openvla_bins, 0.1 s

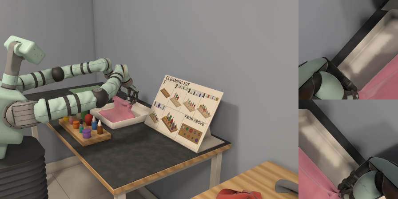R -101 16 1681, -13 97 22, 80 -3 60, 0, tips 11 32 104, 19 38 104, 3 41 105. L -205 -34 1831, -14 97 22, -81 2 -59, 0, tips 11 -30 104, 15 -38 104, 4 -38 103. Base. Camera 1461, 0 -95 -32

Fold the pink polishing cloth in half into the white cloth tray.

122 132 126 126 127 131 0 128 128 128 128 128 128 128 128 128 123 133 125 126 127 132 0 128 128 128 128 128 128 128 128 128 128 128 128
